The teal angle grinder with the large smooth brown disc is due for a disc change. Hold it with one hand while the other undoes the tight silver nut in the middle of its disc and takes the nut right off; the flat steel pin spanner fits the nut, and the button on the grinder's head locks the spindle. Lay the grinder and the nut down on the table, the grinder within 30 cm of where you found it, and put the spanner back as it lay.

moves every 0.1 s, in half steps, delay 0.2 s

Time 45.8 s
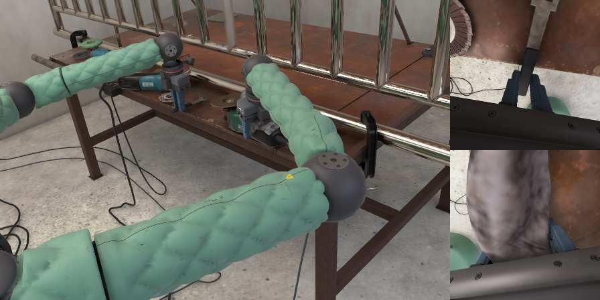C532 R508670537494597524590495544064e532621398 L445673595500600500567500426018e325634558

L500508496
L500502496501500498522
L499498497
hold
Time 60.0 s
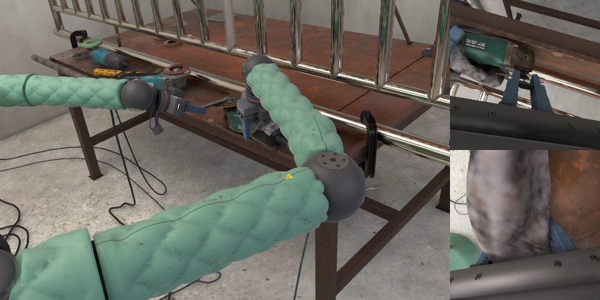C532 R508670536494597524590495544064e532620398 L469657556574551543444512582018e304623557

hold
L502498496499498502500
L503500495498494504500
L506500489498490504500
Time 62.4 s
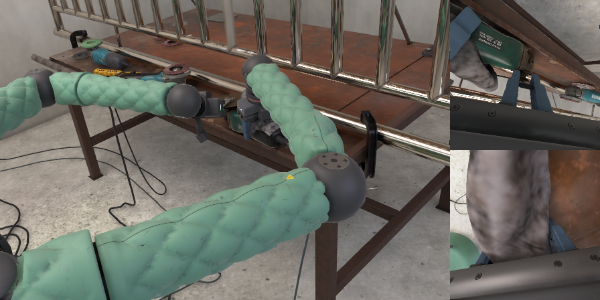C532 R508670536494597524590495544064e532621398 L481656546532558575406509533018e349625557

L498492499500502500500
L496486500500504500500
L495480502503504499500
L492478507503508499500
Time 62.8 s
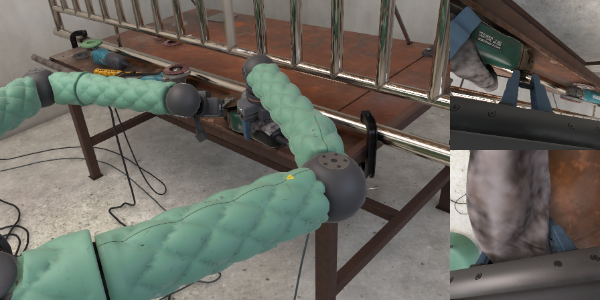C532 R508670536493597524590495544064e532621398 L481656546534558574407509535018e347625558

L487478511501512498500
L480480521502520496500
L474486527502526496500
L470488532502530496500
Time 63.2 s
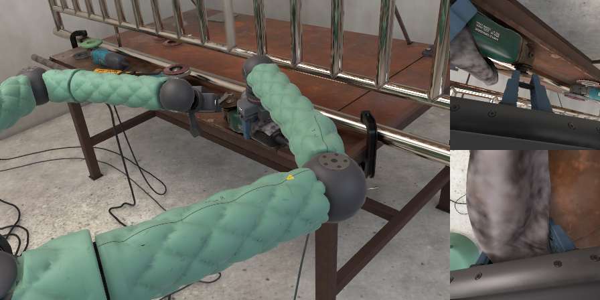C532 R508670536493597524590495544064e532621398 L479652549539557572410510542018e339623559

L470490532502532496500
L469490533503534495500
L468490531503534495500
L468490531505532496500
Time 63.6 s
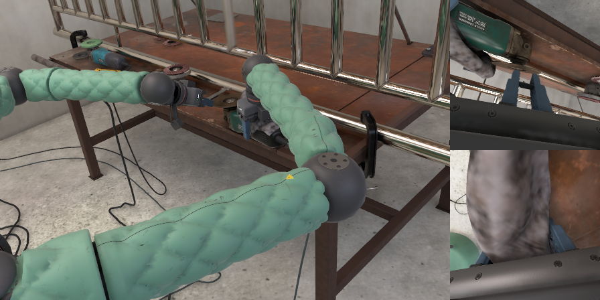C532 R508670536494597524590495544064e532621398 L472650556556555562422511561018e318622559

L472490528505528496500
L481492519502522496500
L487494511501514498500
L494494503
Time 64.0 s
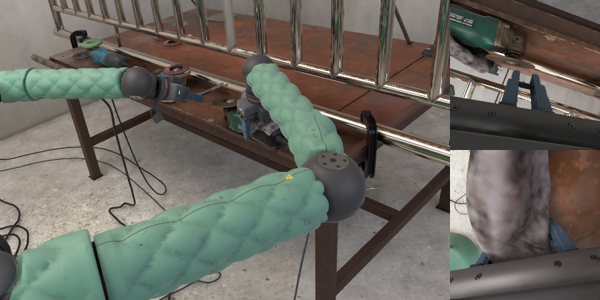C532 R508670536494597524590495544064e532621398 L466649563571552549438512578018e301621557

R502492496
L499496497500500500500
hold
R501490498
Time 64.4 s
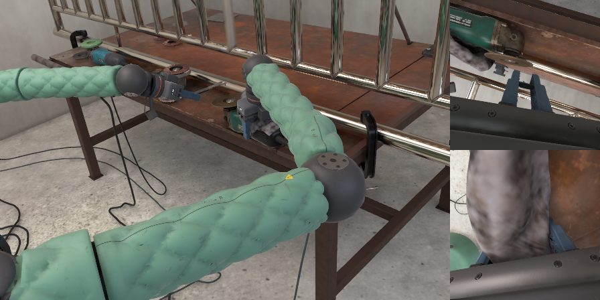C532 R508670536494597524590495544064e532621398 L465649564573551546441512580018e299621556

L497498501503500495500
L494502508506498492500
L488508519512496486500
L487510525516496479500
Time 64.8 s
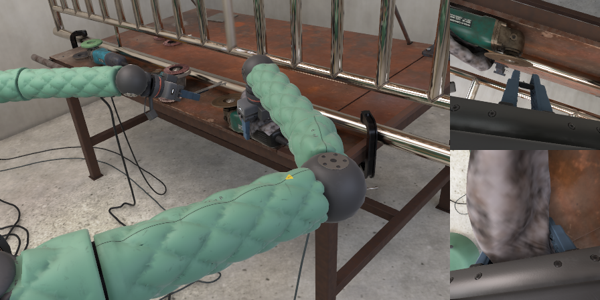C532 R508670536494597524590495544064e532621398 L464649565574549546441512580018e298622556

L485512528518496474500
L481514531519494472500
L479516532521494473500
L479514532521494473500
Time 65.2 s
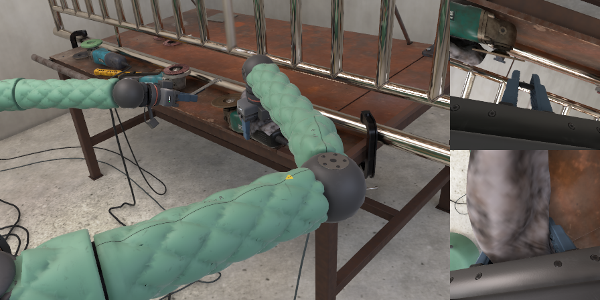C532 R508670536494597524590495544064e532621398 L461652571579531553441513580018e291630553

L480514533521494473500e488548489
L479514532522494471500
L479514532522494471500
L478514529520494470500
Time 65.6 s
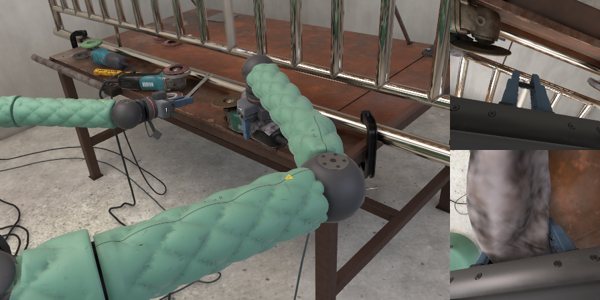C532 R508670536494597524590495544064e532621398 L457656579580506560440513579018e287640550

L477514531519494472500
L477514531521494473500
L478512529521494473500
L477512526522494471500
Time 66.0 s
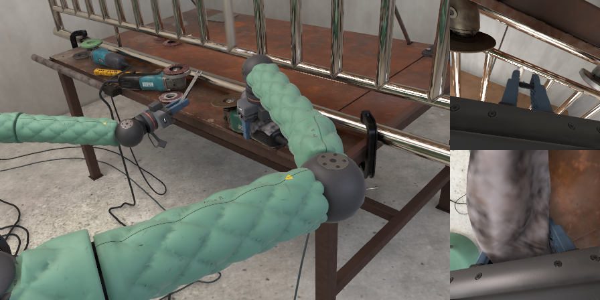C532 R508670536494597524590495544064e532621398 L452660586576481562440514578018e285651547

L477512526521494473500
L479510523517494477500
L484508517514496482500
L491502509507500488500
